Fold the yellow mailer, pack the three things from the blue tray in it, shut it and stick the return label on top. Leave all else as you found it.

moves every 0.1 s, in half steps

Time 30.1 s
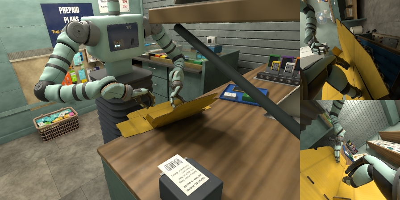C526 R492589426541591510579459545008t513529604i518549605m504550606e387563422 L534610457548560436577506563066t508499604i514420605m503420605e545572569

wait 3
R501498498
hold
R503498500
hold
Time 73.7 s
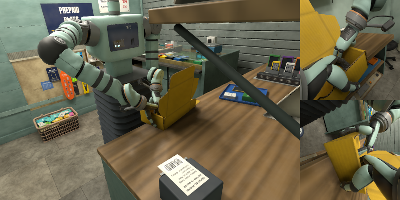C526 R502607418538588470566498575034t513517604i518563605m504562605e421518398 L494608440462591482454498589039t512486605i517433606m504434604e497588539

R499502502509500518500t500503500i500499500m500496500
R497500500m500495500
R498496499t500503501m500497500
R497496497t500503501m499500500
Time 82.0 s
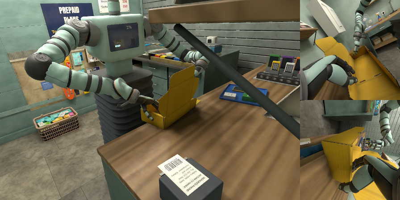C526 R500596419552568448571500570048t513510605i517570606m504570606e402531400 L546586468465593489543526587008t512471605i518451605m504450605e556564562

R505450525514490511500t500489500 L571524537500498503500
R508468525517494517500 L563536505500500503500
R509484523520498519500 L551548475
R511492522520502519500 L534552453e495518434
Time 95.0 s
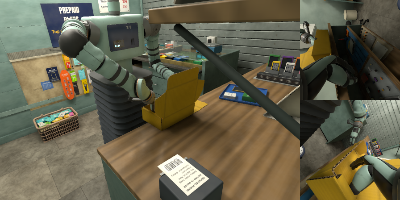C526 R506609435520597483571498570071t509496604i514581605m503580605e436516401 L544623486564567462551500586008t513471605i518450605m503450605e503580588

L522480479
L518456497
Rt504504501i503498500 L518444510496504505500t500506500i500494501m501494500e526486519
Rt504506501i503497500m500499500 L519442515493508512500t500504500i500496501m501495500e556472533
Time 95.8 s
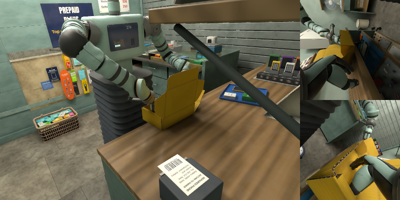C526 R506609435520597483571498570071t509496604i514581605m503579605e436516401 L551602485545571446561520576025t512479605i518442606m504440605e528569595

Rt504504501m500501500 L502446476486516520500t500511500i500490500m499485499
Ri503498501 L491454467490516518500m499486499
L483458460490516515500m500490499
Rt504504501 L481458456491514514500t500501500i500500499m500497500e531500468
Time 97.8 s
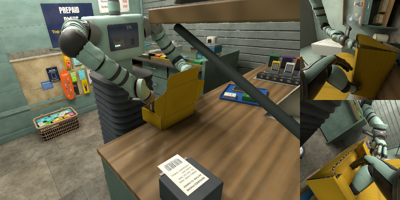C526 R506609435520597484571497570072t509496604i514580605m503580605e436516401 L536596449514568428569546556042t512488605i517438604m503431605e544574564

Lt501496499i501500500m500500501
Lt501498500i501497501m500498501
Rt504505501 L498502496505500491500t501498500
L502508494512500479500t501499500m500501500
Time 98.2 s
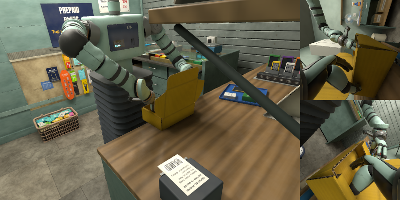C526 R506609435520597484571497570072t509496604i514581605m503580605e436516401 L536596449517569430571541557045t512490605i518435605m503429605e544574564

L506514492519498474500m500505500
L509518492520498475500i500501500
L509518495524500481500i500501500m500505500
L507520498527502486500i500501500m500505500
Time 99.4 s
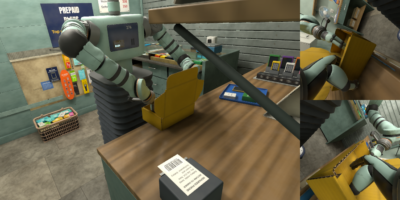C526 R506609435520597483571498570071t509496604i514581605m503580605e436516401 L540607449526591468578500563026t513479604i517439605m503440605e551570548

L503500503t500494499i500507499m500504499
L505498504t500493498i500508498m500506499
Lt500493498i500509498m500506499
L505500504t500493498i500510498m500506499
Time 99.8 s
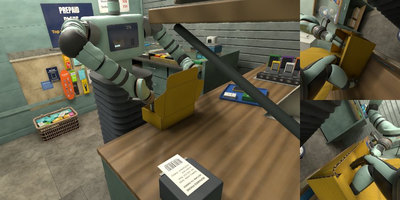C526 R506609435520597483571498570071t509497604i514581605m503580605e436516401 L540607449526591468578500563020t513474603i518441605m503442605e552570548

Lt501493498i500510498m500507498
Rt504503501 Lt501493498i500511498
Lt501492498m501507498
Lt501492498i499511497
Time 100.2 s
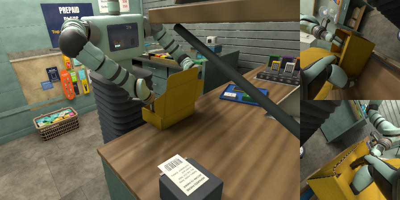C526 R506609435519597483571498570071t509497604i514581605m503580605e436516401 L540608449526591468578500563015t513472602i518443605m503444605e552570548

Lt501489497i499512497m501508498
Rt504504501 Lt501488497i499513497m500508498
Lt501487496i500513497m500509498
Lt501486495i500513496
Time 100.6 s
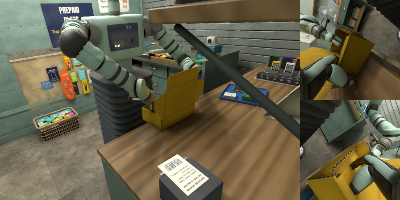C526 R506609435520597483571498570071t509497604i514581605m503580605e436516401 L541608450526591468577500563007t513469602i517449604m504449604e552570548

Lt502485494i500511496m500508498
Rt504505501i503497500m500499500 Lt502484493i500510496m500507498
Lt502486494i500509497m500506498
hold
Rt504505501i503498501 L498498499498500499500
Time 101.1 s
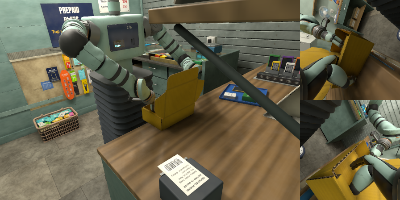C526 R506609435519597483571498570071t509496604i514581604m503579605e436516401 L541608450526591468578500563004t513468602i518451604m503451604e552570549

Rt504504501m500501500 L498498499489500491500m501506498
L500498500478500482500
L500498500474500478500t502484493i499510496m500507497
Rt504503501 L500496500474500478500t501486494i499509497
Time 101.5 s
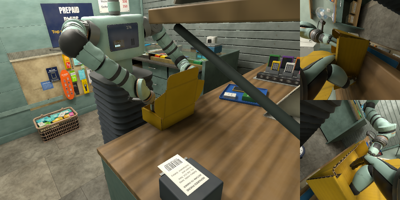C526 R506609435520597483571498570071t509496604i514581605m503580605e436516401 L541607450535583456578500563004t514468602i518451604m504451605e548573554

L500494500475500480500
L500494500477498481500t500485494i499510496m501508496
L500502500485500487500t499482492i499512495m501509496
L501510498t499479490i499514494m501510495
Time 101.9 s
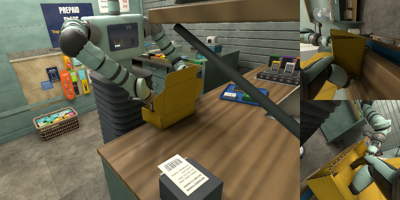C526 R506609435519597483571498570071t509496604i514581605m503580605e436515401 L541606449544571445577501563004t516468603i518452604m504451605e543576558

L501516498t499476488i499515494m500511495
L503518500
L502522501t500476489i498516493m500510496
L503524503t500482493i498511495m500507497
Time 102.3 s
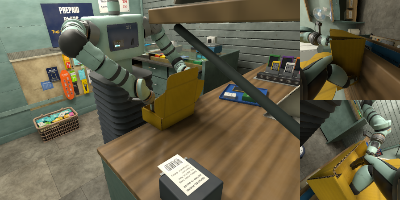C526 R505609435520597483571498570071t509497604i514581605m503580605e436516401 L541607449544572447577500564004t516469603i519453604m504453605e543576558

Rt504503501 Lt500494498i499503499m500502499
Lt501500500i500499500m500499500
Rt504503501 L504522501
Rt504504501 L504522501492502494500
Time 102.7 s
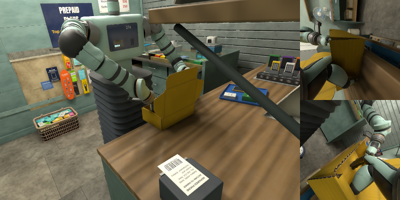C526 R505609435520597483571498570071t508497604i514582605m503580605e436516401 L540607449544572447577500564007t516472604i519452604m503451605e543576558

Rm500499500
Ri504497501
Lt501497499
hold
R500510500i502497501 L506518502t501496498
R500498500t505503501m500501500 L506512502
R501480498502500501500t504504500i504496500m500497500 L506506502t501495498
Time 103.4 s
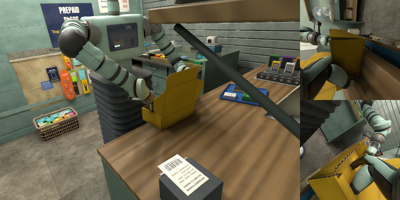C526 R505609435519597483571498570070t509498604i515581605m503579605e436515401 L541607449544572447577500564007t516471603i519452604m504451605e543576558

R504456495500506500500t504509500i503491500m500491500 L506506502
R505440497498510499500t501512500i502490500m500488500
R505438497497514497500t501513500i500488500m500488500 Lm500501499
R504440493497514497500t500512500i500488500m500488500 Lt500496499i499502499
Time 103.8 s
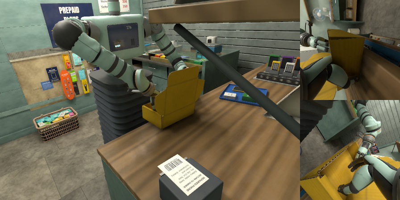C526 R506599434519596481575498566051t513507604i518572605m503570605e432508400 L541607449545571445577500564007t517470603i519451605m504451605e543576558

R499444486495512496500t500511500i500488500m500493500 Lm501501499
R492454475494508495500t500503500i500495500m500495500 Lt496501501i498500500m500501500
R482472462489502494500t500502500i500496500m500496500 Lt496499501i499501500
R473492454488498493500t500499500m501500500 Lt497495499i499504499m500503499
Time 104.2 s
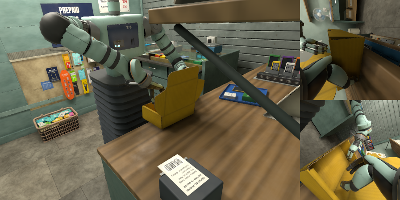C526 R504588428521594474580498560031t513517604i518560605m503560605e425503398 L541607449545571445577500563008t515471604i518450605m504451605e543576559

R471510453488496493500t501511498i500491498m500496499 Lt500492498i500505499
R474522459489494494500t500502500i500499500m500499500 Lt501494498m500503499
R486538473493496496500t500506499i500496499m500497499 Lt501497499i500502500
R499552486t499497501i500504501m500500501 Lt501498500i500501500m500502500
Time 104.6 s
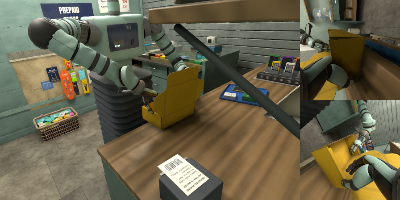C526 R499593419527591468578499563022t513522604i518556605m503558605e417508397 L541607449545571445577500563006t514470604i518452605m504452605e543576559

R505558494 Lt500499500m500501500
R505554497 Lt499500500i499500500
R504544498t500499500i500501500
R503532500 Lt499501500i500499500
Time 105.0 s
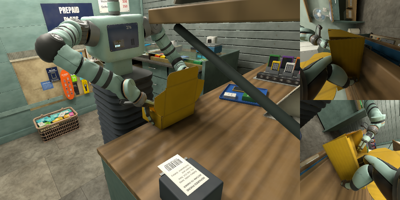C526 R500604417526591468578499563026t512520605i518559605m503558606e418518398 L541607449545571445577500563007t514471604i518451605m504452605e543576559

R502514501
hold
hold
Rt500503500i500497500m500496499 Lt499501500
Rt500505500i500495500m500494499
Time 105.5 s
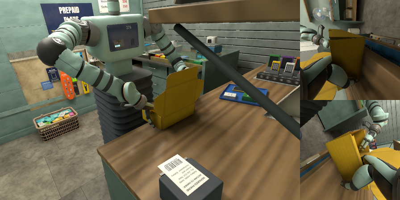C526 R500607417527591468578499563026t512520604i518558605m503558606e418520398 L541607449545571445577500564009t513472604i518451605m504452605e543576558

Rm500494500
Rt500504500i500495500m500495500
Rt500504500i500495500m500495500 Lt500499500i500498500m500497499
Rt500504500i500495500m500495500 Lm500496499
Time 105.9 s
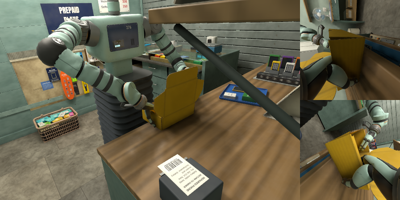C526 R500607417527591468578499563013t513526604i518552605m503551605e418520398 L541607449545571445577500564010t513473604i518450605m504451605e543576558

Rt500504500i500495500m500495500 Lm500496500
Rt500499500i500495500m500495500 Lm500499500
Ri500495500m500499500 L503508503497502497500
Ri500494500 Lm500501500
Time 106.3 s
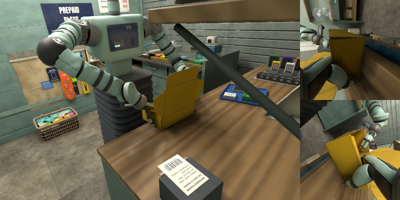C526 R500607417527591468578499563008t513526605i518547606m503547606e419520398 L541607449545570445577500563011t513472604i518449605m504448605e543576558

Rt501508498i500496498m500497498
Rt502520494i499489495m500493497
Rt503529487i498483490m501490495
Rt503530486i498481490m501490495
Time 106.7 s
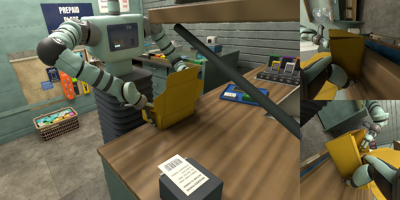C526 R500607417527591468578499563004t513529604i518545605m504546605e419520398 L541607449545570445577500563011t513472604i518449605m504449605e543576558

Ri498481490m501489495
hold
hold
Rt504529486
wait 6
R500500503489500491500
R497500503478500482500
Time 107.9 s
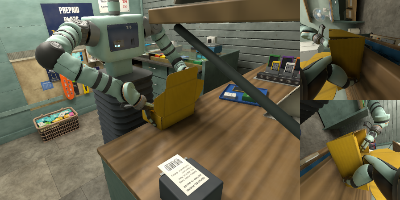C526 R500607417529589465578500563003t513529604i518545605m504545605e416523398 L541607449545570445577500563011t513473604i518449605m504449605e543576558

R499496502475500480500e449562512
R500494500474500478500
R500494500472500477500m501488493
R498496499474500478500
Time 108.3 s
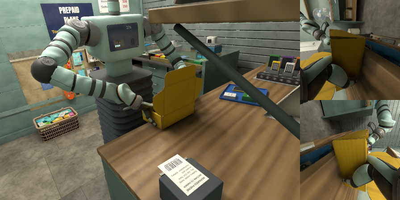C526 R501606417543574448577500563003t514529604i518545605m507545606e406536402 L541607449545570445577500563011t513473604i518449605m504449605e543576559

R498500499483500486500 L504510501
R500506497
R501512496495500496500t501529486i498482491m496487492
R501516496
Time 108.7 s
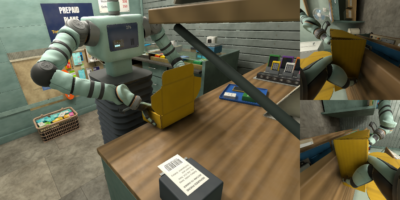C526 R500606417545571445578499563003t515529604i518545605m508545606e403540403 L541606449545570445577500563011t513473604i518449605m504449605e542576559

R501520496t502529485i498482490m497490494
R501522496t502523490i498486493m497492495
R499522494t501508498i499495498m499497499
Rt501500500i500501500m501501500
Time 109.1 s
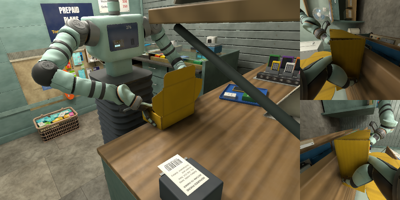C526 R501607417543572446578500562004t515528605i520544605m505545605e404540403 L541607449545570445577500564011t513473604i518449605m504449605e542576558

Rt500499499i499502500
Rt500499499i500503500m502502500
Rt500499499i500503500m501503500
Ri500504500m501503500
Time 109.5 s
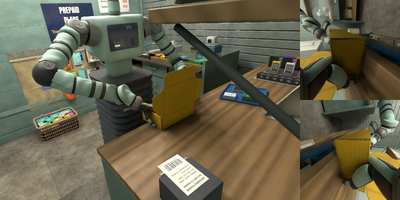C526 R501607417543573446578500562009t515525604i519547605m507548606e404540403 L541607449545571445577500564011t513472604i518449605m504449605e542576558

Rt500499500i500504501
hold
Rt498501501i499504501m498501500
Rt498502500i499501500m496501499
Rt498503500i499502500
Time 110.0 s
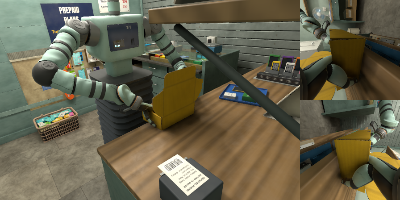C526 R501607417543573446578500562012t513525605i518550605m506550605e404540403 L541607449545571445577500564011t513472604i518449605m504449605e542576558

Rm498501500
Rt500501500i500498500m499498500 Lt500498500i500502500m500502500
Ri500496500m499496500 Lt500496500i500504500m500504500
Rm499495500 Li500504500m500504500
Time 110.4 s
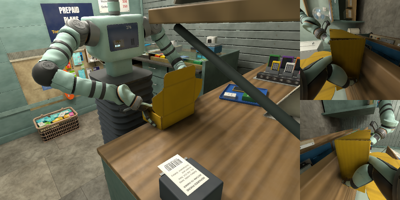C526 R501607417543573446578500562011t513526605i518549605m504549605e404540403 L541607449545571445577500564009t513471604i518450605m504450605e542576558

Ri500495500m500495500 Lt500501500i500505500m500499500
Ri500495500m500495500 Lt500494498i500503499m500501499
Ri500495500m500499500 Lt501487495i499507497m500504498
Rt500505499i500498499m500499499 Lt502481492i499511494m500506497
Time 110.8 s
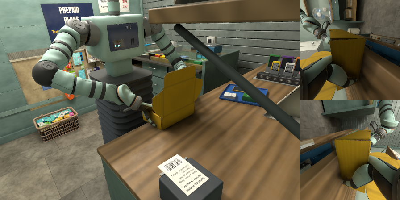C526 R501607417543572446578500562007t513525605i518545606m503545606e404540403 L541607449545571445577500564007t513470604i518451605m504451605e542576558

Rt501512497i500494497m501497498 Lt502482493i499511495
Rt502519494i499490495m501494497 Lm500506498
Rt502520493i499489495 Lm500505498
R498516496t502520493i499488495m500493497
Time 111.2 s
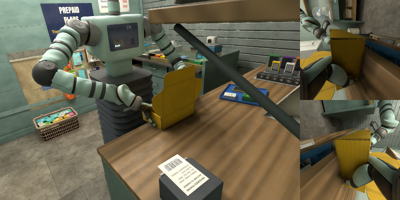C526 R501607417543572446578500562005t513528605i517544605m504545605e404540403 L541607449545571446577500564005t513469604i517452605m503452605e542576558

R498504496492498491500 L504504501497504497500
R498494496492500491500 L506500499
R504494493 L509500495496504499500
R510494485 L514500489e506494492
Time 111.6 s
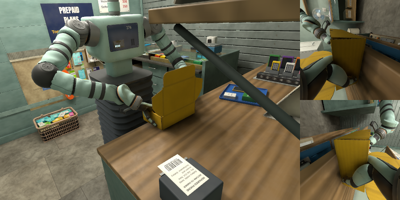C526 R501606416543571444579500561004t514528605i519545605m503545606e403541403 L542606448545570445578500563004t513469604i517452605m503452605e543576558

R516496477495496496500 L521500481
R522498469 L526502475
R528498463 L530504470498500499500
R532498461498496496500 L530502470
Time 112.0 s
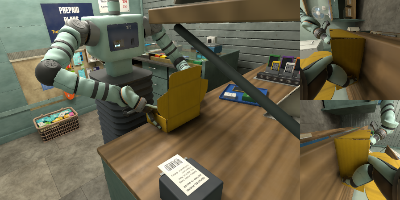C526 R507606410544570444578500562004t515528605i519544605m503545606e408539403 L547606442546570445577500564004t513469604i518452605m503451605e546574552

R526500465 L528502472
R522500469t499519492 L526502475497500500500
R516498477 L520502482
R511498483t499515495i498491496m500495497 L514502489t500488495i500508497m500504498
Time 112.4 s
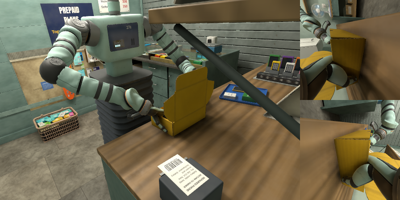C526 R512606404545570444578500563004t515528605i519544605m503545606e413537402 L552606436546570445577500564004t513469604i518452605m503451605e548572547

R506498489t499505499i499497499m500498499 L508502494t500496499i500503499m500502500
R501496496t500499500i500501500m500501500 L503500500t500501500i500499500m500499500
R496492499t500499500i500501500m500501500 L500494503t500501500
R493480502t500498500i500502500m500502500 L498484506t500502500i500498500m500498500
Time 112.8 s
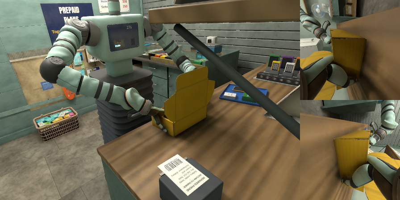C526 R512605403545570444578500563008t515526605i519547606m503547606e413537402 L552605436546570445577500564008t513470604i518450605m503450605e549572546

R488446508t500498500i500502500m500502500 L491452514500500500500t500502500i500498500m500498500e507496511
R479416514500498500500t500495500i500507500m500507500e484424479 L488420521500498503500t500506500i500494500m500494500e510492513
R454416512506498505500t499491500i501514499m500513499 L492420532502488507500t500512500i500487499m500490499
R431432503514500511500t498490500i500517498m501519499 L496436540505476509500i499486499m501488499
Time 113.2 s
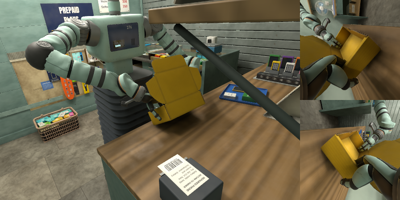C526 R505589406544572447577500564026t514520605i520559606m503559606e408523398 L551590441547572449572502569027t513478604i518439605m503438606e550571549

R413454493519500515500t498494499i499514497m501514497 L497458542507470514500i499489499m501491499
R402468487520500516500i497506497m501506497 L504472539507468514500
R395472484520500516500i496496498m501496497 L513480541508468512500i499506500m500510499
R390474480520500519500i497487500m501486498 L520484545510466513500t500501500i498517501m499523499
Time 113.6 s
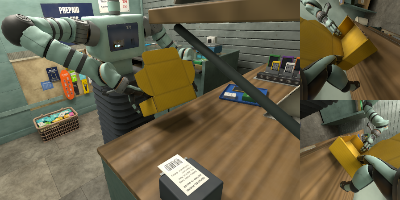C526 R486582406535584458577500564063t513516604i516593597m502590604e397503398 L547584449547580462557506582065t513483604i522408600m508403602e547573552

R503498503498500499500t500492501i498483504m502484499 L502498501500500500500i496530503m497535501
R524506502495500493500i500468509m503472501 L505504494495510496500i494538504m494542501
Ri500473505m502474498 L509502505499500504500i496533500m497536496
Rt500497500i500471503m501477497 Li497529497m498533493
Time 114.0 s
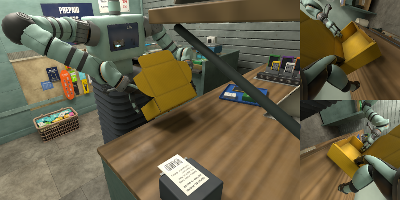C526 R489582407536583458577499564066t513509605i515588602m503587604e398501398 L545583448545579459560507580048t513484604i519425605m505421606e547573551

R487500494i501467503m501474497 L514502509i497531496m498535492
Ri501464501m501471496 L516502508501494498500i498532495m499536491
Ri501462500m501469495 L519504508i498532494m499536490
Ri501460498m501467494 Li499532493m500538488
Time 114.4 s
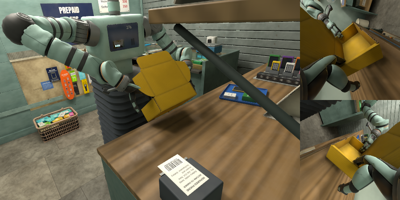C526 R489582408536583458577499564063t513508605i516584603m503584604e398502398 L544583447545579459560508580043t513484604i518430606m504426606e547573551

Ri501458497m501465493 Li499532492m500538487
Ri501457496m502463492 Li499533491m500538486
Ri501458495m501462490 Li499533490m502538486
R499496502500500500500t500494500i501463497m501466492 L499496502500500500500i499533490
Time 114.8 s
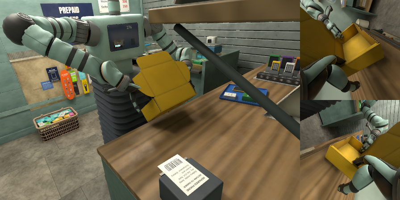C526 R490581409537583459576498564058t513508605i517579605m503579605e398502398 L543583447544579458561508579039t513484604i518434606m504430606e547573550

R499496502 Li499534489
Rm501472492
Rm501475492 Li501521492
Ri500473496 L520504511i497518492m504524488
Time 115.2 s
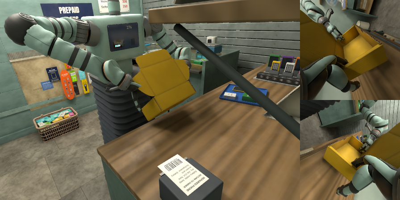C526 R491581410537584460576497565058t513503605i517573605m504573605e400502398 L541582446542579457562509578027t513484604i521446604m500441603e547573549

Rm500476492 Li496516494m504523489
Ri500474496 Li498515495
Ri500475497 Li498514495m501522490
Rm500477493 Li498513496m501522491
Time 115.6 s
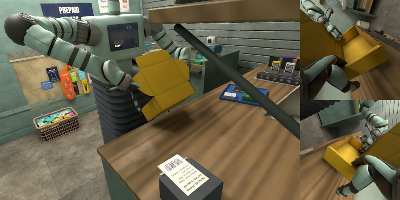C526 R491581410537584460576497565058t513503605i517574606m504573605e400502398 L541582446543579457562509578029t513484604i517444604m501440604e547574549

Ri500476497m500478493 Li499512496m502521491
Li500511496
Ri500476497m500479493 Li500511496m502521491
Ri500477498 Li499510497
